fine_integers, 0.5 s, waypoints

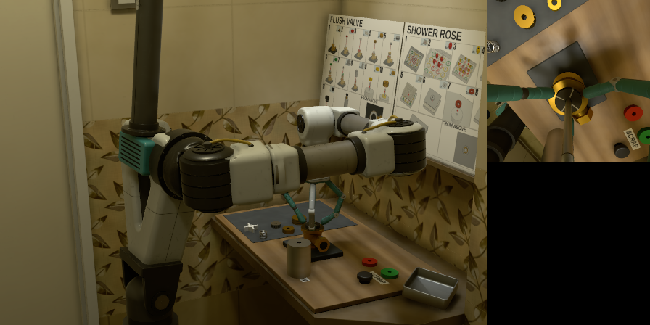R 482 57 63, 0 0 -100, 36 -93 0, 45, tips 0 -29 168, 25 14 168, -25 15 168. Camera -503 -1278 727, 49 83 -27, 86 -51 -2
48226,5715,6288,-30860,-5777,17,4484,0,-2866,16751,2479,1440,16756,-2518,1463,16756

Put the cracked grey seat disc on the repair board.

48244,5708,6013,-30907,-5766,20,3464,0,-2366,16751,2079,1140,16756,-2118,1164,16756
